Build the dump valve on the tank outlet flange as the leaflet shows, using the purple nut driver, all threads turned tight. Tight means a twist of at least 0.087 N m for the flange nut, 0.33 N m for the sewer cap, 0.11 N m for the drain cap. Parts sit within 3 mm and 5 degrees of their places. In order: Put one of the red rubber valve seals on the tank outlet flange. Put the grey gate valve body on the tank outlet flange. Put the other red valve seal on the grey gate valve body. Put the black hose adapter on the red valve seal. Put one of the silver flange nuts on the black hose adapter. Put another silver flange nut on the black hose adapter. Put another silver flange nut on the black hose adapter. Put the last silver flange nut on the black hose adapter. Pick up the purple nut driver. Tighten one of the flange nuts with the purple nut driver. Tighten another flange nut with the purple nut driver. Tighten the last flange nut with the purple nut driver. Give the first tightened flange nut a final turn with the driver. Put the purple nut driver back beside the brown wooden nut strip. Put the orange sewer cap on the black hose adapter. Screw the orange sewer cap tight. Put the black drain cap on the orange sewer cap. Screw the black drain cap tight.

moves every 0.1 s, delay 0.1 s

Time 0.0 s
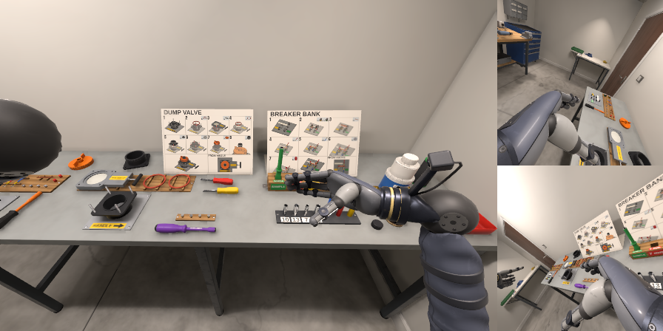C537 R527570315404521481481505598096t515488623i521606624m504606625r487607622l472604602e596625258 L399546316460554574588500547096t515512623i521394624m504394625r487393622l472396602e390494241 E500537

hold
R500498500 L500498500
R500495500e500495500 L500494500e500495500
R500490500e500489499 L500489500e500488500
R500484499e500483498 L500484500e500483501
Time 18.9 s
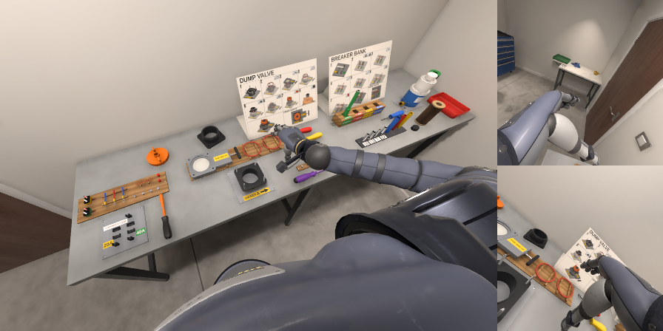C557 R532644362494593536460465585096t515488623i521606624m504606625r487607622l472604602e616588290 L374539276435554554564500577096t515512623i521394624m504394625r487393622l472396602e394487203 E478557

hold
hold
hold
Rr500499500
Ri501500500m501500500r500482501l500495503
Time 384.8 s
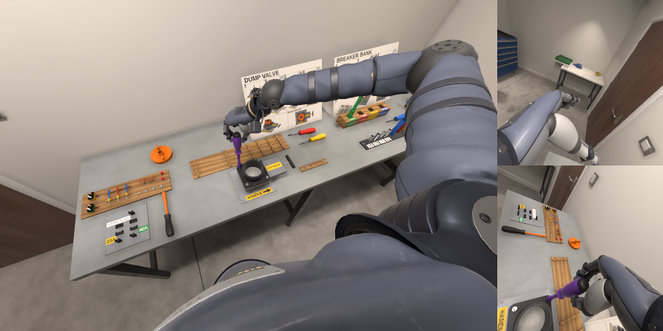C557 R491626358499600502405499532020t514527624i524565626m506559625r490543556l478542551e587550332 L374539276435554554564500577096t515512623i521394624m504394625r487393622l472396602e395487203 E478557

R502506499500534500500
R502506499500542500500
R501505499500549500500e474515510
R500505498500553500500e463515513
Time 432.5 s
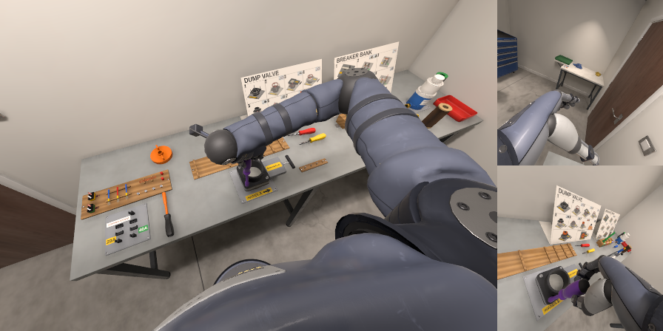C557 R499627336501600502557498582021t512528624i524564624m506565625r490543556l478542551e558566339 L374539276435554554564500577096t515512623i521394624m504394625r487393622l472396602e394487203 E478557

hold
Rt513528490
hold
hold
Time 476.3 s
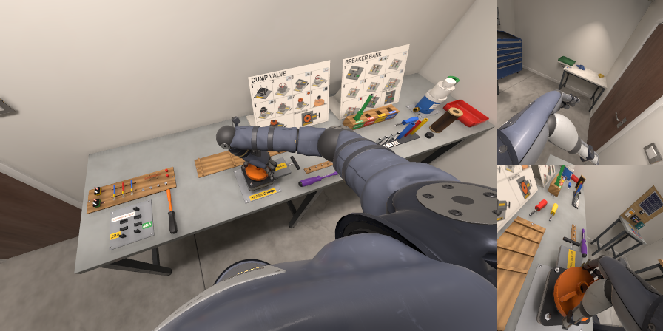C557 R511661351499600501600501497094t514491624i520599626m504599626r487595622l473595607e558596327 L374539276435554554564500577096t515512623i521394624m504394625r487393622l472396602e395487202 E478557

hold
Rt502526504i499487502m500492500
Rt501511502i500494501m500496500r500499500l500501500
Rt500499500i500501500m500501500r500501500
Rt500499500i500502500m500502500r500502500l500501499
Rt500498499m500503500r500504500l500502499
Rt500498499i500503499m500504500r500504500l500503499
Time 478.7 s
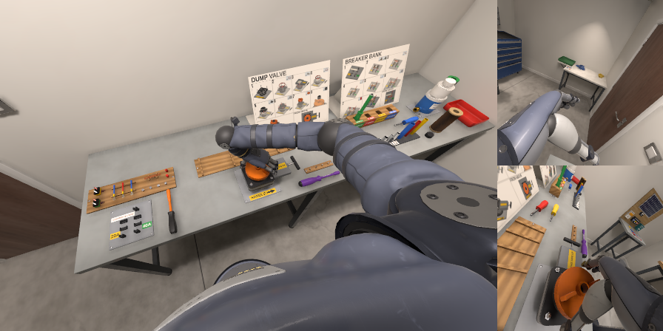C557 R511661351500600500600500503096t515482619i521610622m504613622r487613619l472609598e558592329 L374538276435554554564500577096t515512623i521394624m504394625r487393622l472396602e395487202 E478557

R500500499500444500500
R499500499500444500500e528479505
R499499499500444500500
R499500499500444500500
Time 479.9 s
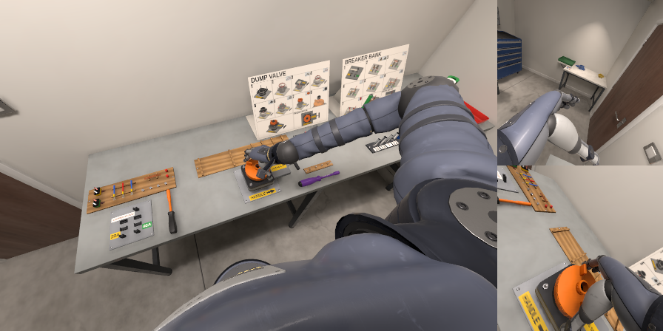C557 R510662349501600500421500562096t515482619i520611622m504613622r487613619l472610598e590562329 L374538276435554554564500577096t515512623i521394624m504394625r487393622l472396602e394487202 E478557

R500498502500470500500i501505496
R499498501500484500500i502505495
R500499499500488500500i502506495e488493505
R502500499500489500500i500499499e495498502
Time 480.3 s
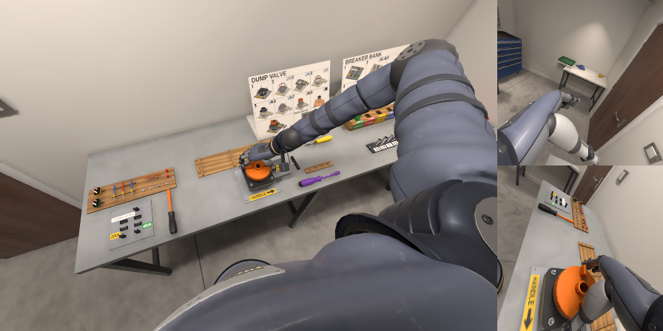C557 R510661349500600501401500516096t515482619i521615620m504613622r487613619l472610598e581550334 L374539276435554554564500577096t515512623i521394624m504394625r487393622l472396602e395487202 E478557

R501500500499489500500i499497502e499502501
R501500501500489500500i499495503
R500500501500489500500
R499500500500489500500
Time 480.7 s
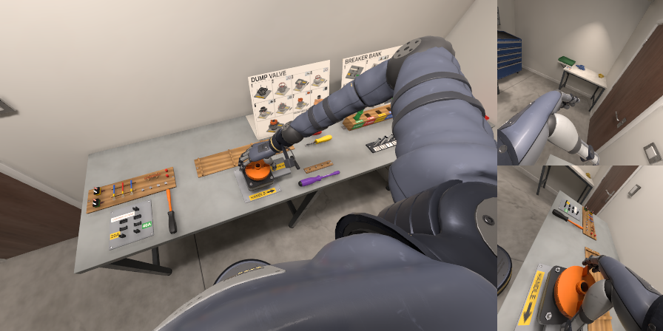C557 R510661349500600500400500499096t515482619i521613620m504613622r487613619l472610598e579550335 L374538276435554554564500577096t515512623i521394624m504394625r487393622l472396602e394487202 E478557

R499500500500489500500e497503501 Le500499500
R500500500500479500500e498509501 Le500499501
R501500499500461500500e495521501
R501500500500448500500e488530502
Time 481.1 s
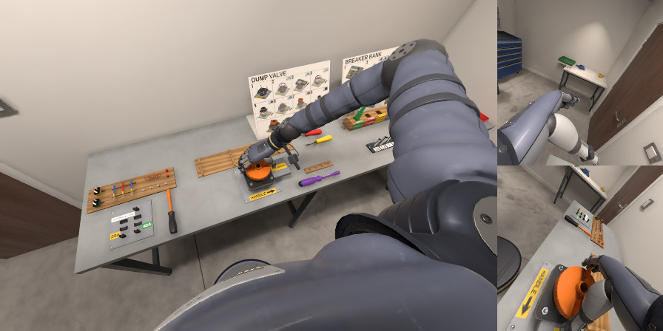C557 R510661349499600500403500478096t516482619i521612620m504613622r487613619l472610598e578552336 L374538276435554554564500577096t515512623i521394624m504394625r487393622l472396602e395487202 E478557

R503501501500444499500e477528504
R502500502500444499500
R500500501500444500500
R499499500500443500500e457510505
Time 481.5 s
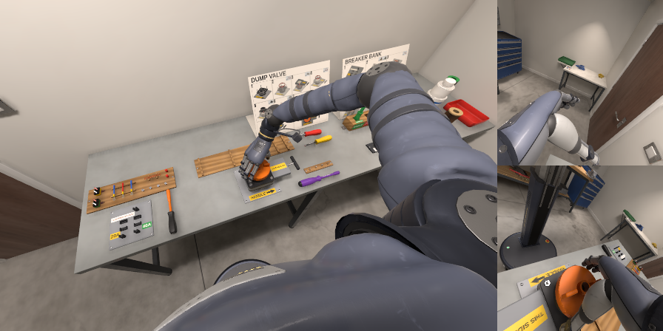C557 R511661349500600500448500415096t516482619i521612620m504613622r487613619l472610598e569562337 L374538276435554554564500577096t515512623i521394624m504394625r487393622l472396602e394487202 E478557

R499500500500443500500
R499500500500456500500
R499499501500478500500
hold
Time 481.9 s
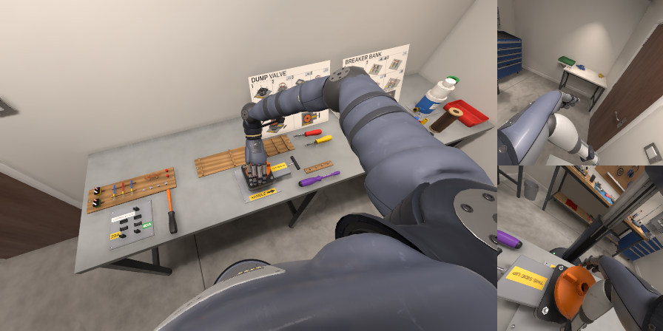C557 R511661350499600500516500401096t516482619i521612621m504613622r487613619l472610598e553565339 L374539276435554554564500577096t515512623i521394624m504394625r487393622l472396602e395487202 E478557

hold
hold
Rt500504503i500496503m500494503r500493503l500492505
R499500499
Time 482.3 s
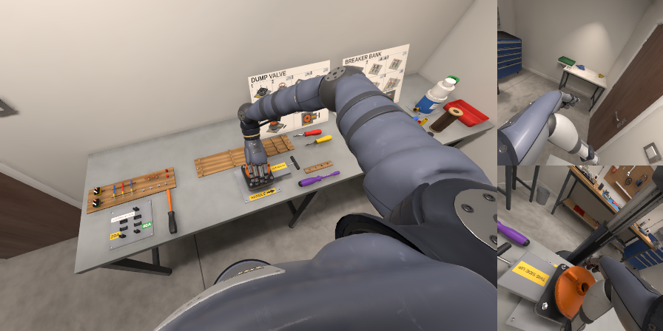C557 R511661350499600500526500404096t516482619i521612620m504613622r487613619l472610598e552565339 L374538276435554554564500577096t515512623i521394624m504394625r487393622l472396602e394487202 E478557

Rt500506503i500494503m500494502r500494502
Rt500507503i500493503m500495501r500495500
Rt500506502i500494502m500495500r500495500
Rt499500500i500495501m500495500r500495500l500502499
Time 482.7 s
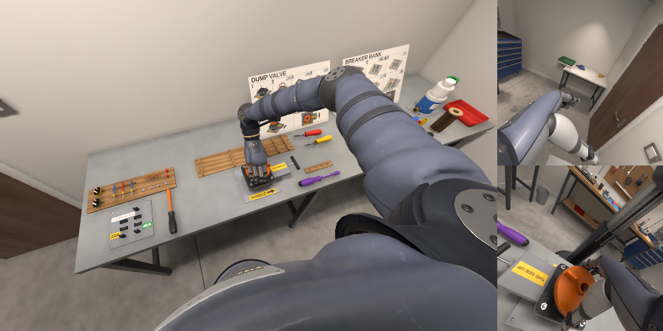C557 R511661350499600500526500404096t515487623i521607624m504606625r487605622l472602603e552565339 L374539276435554554564500577096t515512623i521394624m504394625r487393622l472396602e395487202 E478557

Ri500501500m500495500r500494500l500504498
Ri500501500m500494500r500495500
Rt500507502i500499500m500499500r500498500l500501500
Rt501520504i500492502m500496500l500498501
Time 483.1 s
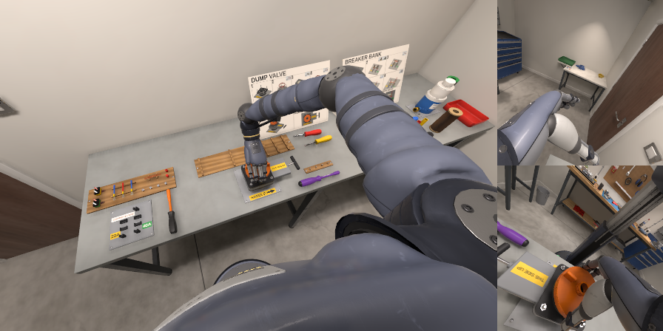C557 R511661350499600500526500404096t515486622i521603625m504601625r487598621l471606601e552565340 L374538276435554554564500577096t515512623i521394624m504394625r487393622l472396602e394487203 E478557

Rt501530505i500486503m500492501
Rt501531504i499484503m500489501
Rt501532503i499481503m500484500r501494501l500501499
hold
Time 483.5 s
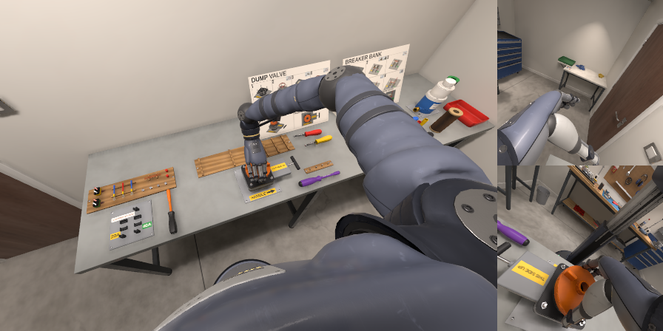C557 R511661350499600500526500404095t515492624i521602625m504602625r487598621l472604602e552565339 L374538276435554554564500577096t515512623i521394624m504394625r487393622l472396602e395487202 E478557

Rm501485500l500502499
Rt501533503r500496500
hold
R501501500500512500500
R501502499500534500500l501499501
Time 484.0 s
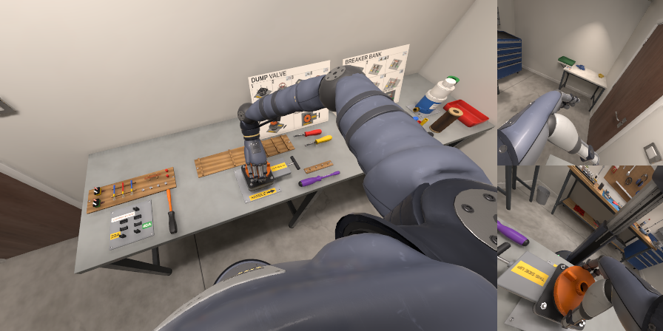C557 R511661350499600500525500403094t515491624i521600626m504600625r487596622l471606601e552565339 L374539276435554554564500577096t515512623i521394624m504394625r487393622l472396602e395487202 E478557

R500502499500550500500
R500502499499556500500
R500502499499557500500r500496500l500498501
R500502499500557500500
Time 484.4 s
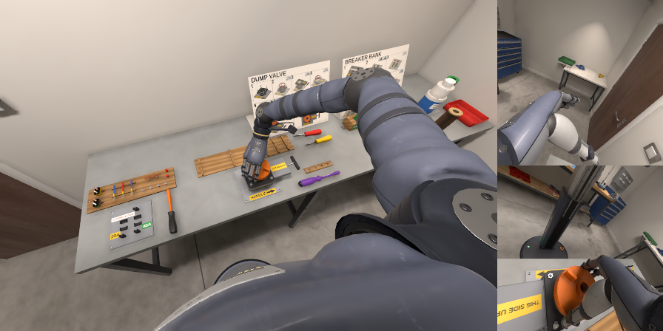C557 R511661349500600500465500406094t515491624i521600626m504600625r487595622l472605602e566565338 L374538276435554554564500577096t515512623i521394624m504394625r487393622l472396602e395487202 E478557

R499502499500557501500r500495501l500498501e543489488
R499502500500557501500l500497501
R499501500500547501500
R500501500500529501500t500532503r500496500l499497501
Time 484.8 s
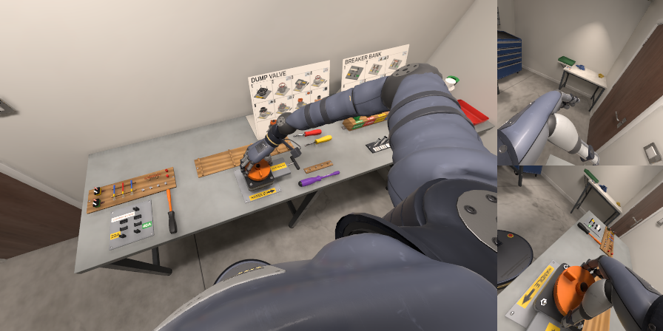C557 R510661349500600500404500471094t515491624i521600626m504600625r487595622l473597606e582561333 L374538276435554554564500577096t515512623i521394624m504394625r487393622l472396602e394487203 E478557

R500501500500516501500l499497501
R500501500500512500500l499500500
R499501500500512500500
R499501500500512500500
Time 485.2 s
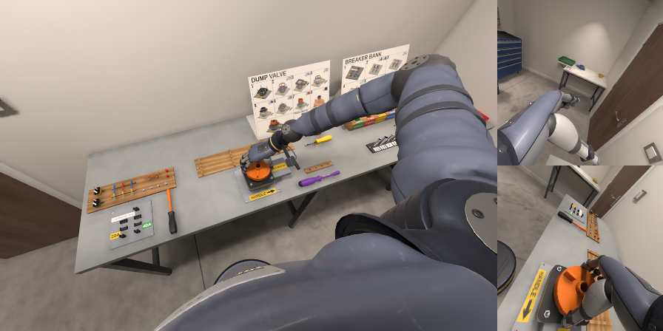C557 R510661349500600500400500496094t515491624i521600626m504600625r487595622l473591608e585556333 L374538276435554554564500577096t515512623i521394624m504394625r487393622l472396602e395487202 E478557

R500501500500512500500
R500501500500512500500
R499501500500512501500
R499501501500511501500
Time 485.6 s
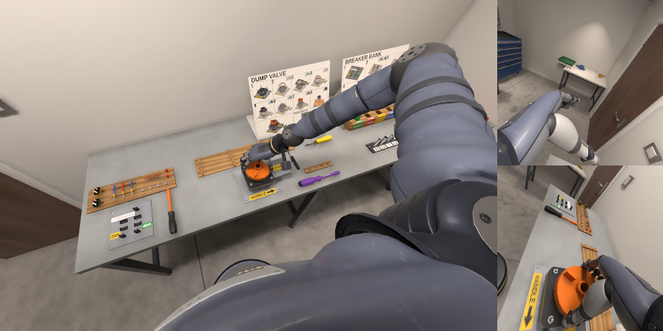C557 R510662349500600500401500514094t515491624i521600626m504600625r487595622l473592608e582552334 L374538276435554554564500577096t515512623i521394624m504394625r487393622l472396602e395487202 E478557

R500501501500509500500e496496502
R500501501500507500500e502501500
R500501501501506500500
R500501501501506500500e504503499
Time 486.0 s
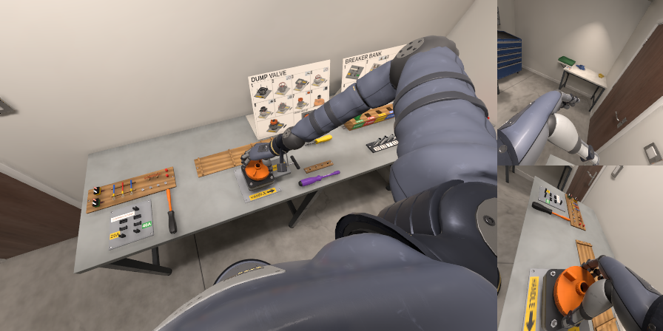C557 R510661349500600500404500526094t515491624i521600626m504600625r487595621l473592608e581550335 L374538276435554554564500577096t515512623i521394624m504394625r487393622l472396602e395487202 E478557

R500501501500506500500
R500501501500506500500
R500501500500506500500
R500501501500506500500
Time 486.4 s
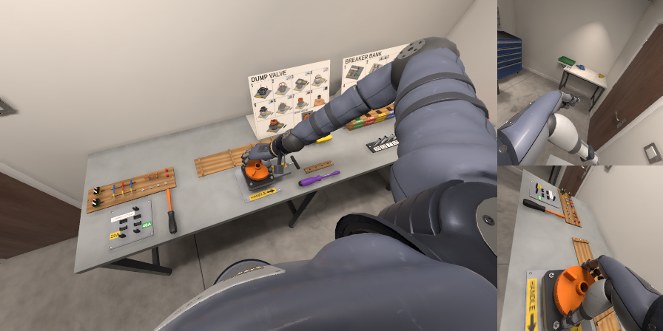C557 R510661349500600500406500535094t515491624i521600626m504600625r487595621l473593608e581550335 L374538276435554554564500577096t515512623i521394624m504394625r487393622l472396602e395487202 E478557

R500501501500506500500e504505498
R500501500500506500500
R500501500500505500500
R500501501500505500500
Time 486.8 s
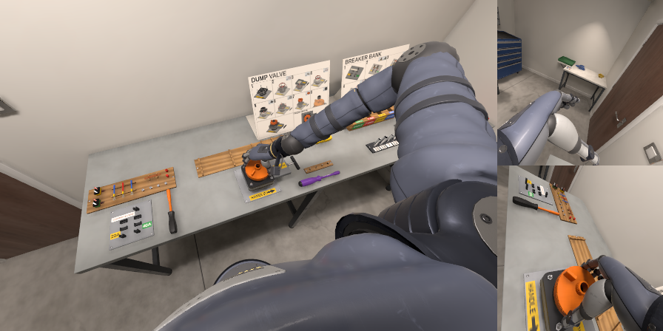C557 R510661349500600500409500543094t515491624i521600626m504600625r487595621l473593608e582552334 L374538276435554554564500577096t515512623i521394624m504394625r487393622l472396602e395487202 E478557

R500501501500506500500
R500501500501506500500
R500501500501506500500
R501501501500506500500e506507497
